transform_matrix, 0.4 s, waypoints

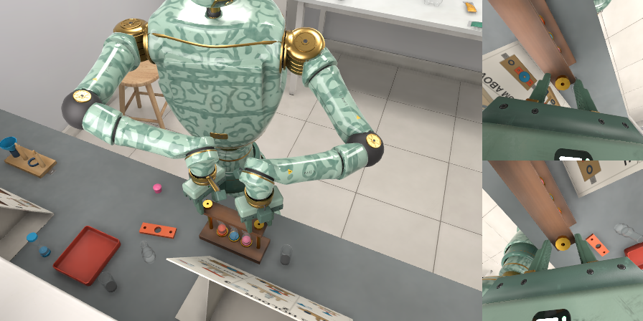R 423 21 149, 1 0 -100, 82 -57 1, 46. L 469 170 149, 0 1 -100, -49 87 1, 46. Base. Camera 989 220 1002, -65 -12 -75, -15 99 -2
right matrix: 0.568 0.823 0.008 0.423 0.823 -0.568 -0.002 0.021 0.003 0.008 -1.000 0.149; gripper: 0.046
left matrix: -0.871 -0.492 0.000 0.469 -0.492 0.871 0.012 0.170 -0.006 0.011 -1.000 0.149; gripper: 0.046
base: 0.000 0.000 0.000

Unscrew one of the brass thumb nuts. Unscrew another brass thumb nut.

right matrix: 1.000 0.011 0.014 0.424 0.011 -1.000 -0.003 0.021 0.014 0.003 -1.000 0.149
left matrix: -0.905 0.426 0.001 0.469 0.426 0.905 0.008 0.170 0.002 0.007 -1.000 0.149
